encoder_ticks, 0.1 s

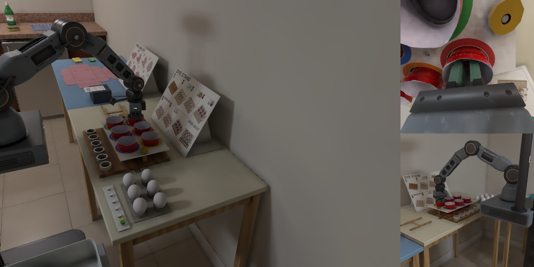R joints -17 55 83 0 41 31, 566 151 69, 0 0 -100, 26 97 0, 13. Torso joints 594. Base. Camera 220 -1051 705, 44 75 -49, 88 -48 6
1859,2679,2994,2047,2518,2405,13,594,0,0,2048

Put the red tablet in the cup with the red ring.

1859,2711,2983,2047,2497,2406,10,595,0,0,2048
